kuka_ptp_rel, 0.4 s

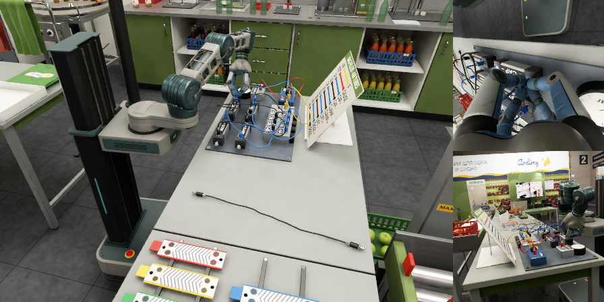R joints 6 -72 59 47 -38 110 63, 389 318 924, -3 -58 -82, 74 54 -41, 10, tips 0 -20 156, 10 0 152, 0 10 152, -16 0 155. Torso joints 568. Base. Camera 563 -1046 1584, -13 80 -59, 99 16 -1

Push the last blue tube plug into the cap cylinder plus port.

PTP_REL {A1 0.28, A2 -0.27, A3 0.16, A4 -0.02, A5 -0.25, A6 -0.11, A7 0.25}
GRIP(0.4)
SET_thumb({thumb_x 0.0, thumb_y 7.7, thumb_z -5.5})
SET_index({index_x -11.2, index_y 0.0, index_z -9.2})
SET_middle({middle_x 0.0, middle_y -11.0, middle_z -8.5})
SET_ring({ring_x 11.4, ring_y 0.0, ring_z -9.3})
